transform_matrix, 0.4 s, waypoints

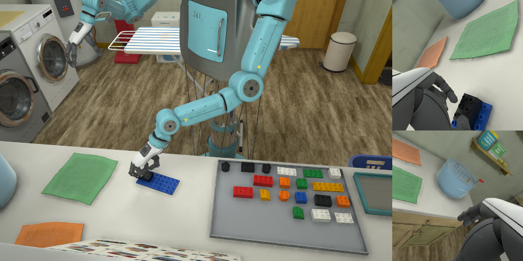R 476 -308 282, 0 0 -100, 100 0 0, 96, tips 15 -12 123, 21 106 124, 4 106 125. L 558 143 32, 0 1 -100, -99 12 0, 16, tips 18 -25 106, 17 -68 108, 6 -44 65. Base. Camera 823 729 794, -48 -56 -68, -73 68 -5
right matrix: -0.001 1.000 0.000 0.476 1.000 0.001 0.000 -0.308 0.000 0.000 -1.000 0.282; gripper: 0.096; thumb: 0.015 -0.012 0.123; index: 0.021 0.106 0.124; middle: 0.004 0.106 0.125
left matrix: -0.122 -0.993 0.003 0.558 -0.992 0.122 0.007 0.143 -0.007 -0.003 -1.000 0.032; gripper: 0.016; thumb: 0.018 -0.025 0.106; index: 0.017 -0.068 0.108; middle: 0.006 -0.044 0.065
base: 0.000 0.000 0.000

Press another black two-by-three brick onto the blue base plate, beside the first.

right matrix: -0.001 1.000 0.000 0.476 1.000 0.001 -0.001 -0.308 -0.001 0.000 -1.000 0.282
left matrix: -0.017 -1.000 0.002 0.441 -1.000 0.017 0.009 0.239 -0.009 -0.001 -1.000 0.045; gripper: 0.018; thumb: 0.017 -0.023 0.106; index: 0.017 -0.070 0.108; middle: 0.006 -0.044 0.075
